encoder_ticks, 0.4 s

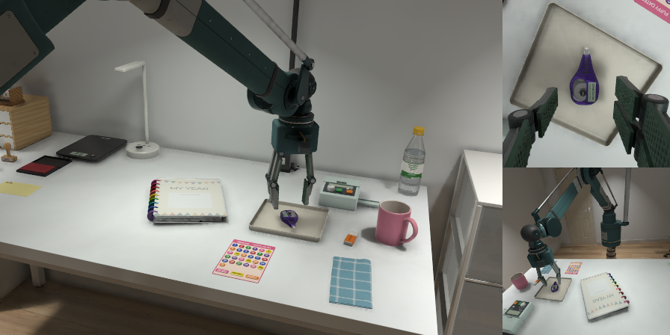R joints -26 59 121 0 90 -46, 1001 473 76, 0 0 -100, -95 31 0, 75. Torso joints 148. Camera 320 -523 653, 45 81 -38, 88 -47 4
1752,2724,3420,2047,3074,1526,75,148

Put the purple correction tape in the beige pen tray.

1752,2631,3404,2047,3073,1526,75,148
